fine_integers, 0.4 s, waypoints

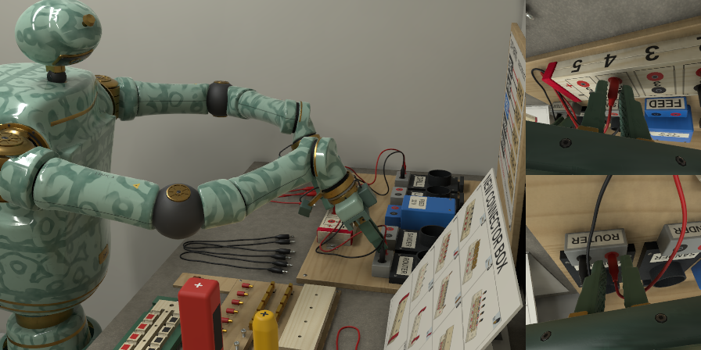R 744 -87 62, 57 1 -82, -2 100 0, 18. L 653 107 64, 41 -40 -82, 70 72 -1, 15. Base. Camera 653 -1241 625, -11 93 -34, 99 10 -3
74435,-8690,6211,-237,25377,9,1788,65336,10698,6393,9599,23782,-3095,1535,0,0,0

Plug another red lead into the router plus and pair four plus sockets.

73153,-8757,8607,-376,25293,-75,2758,64468,11593,8927,9705,23691,-3080,2763,-4,1,-4
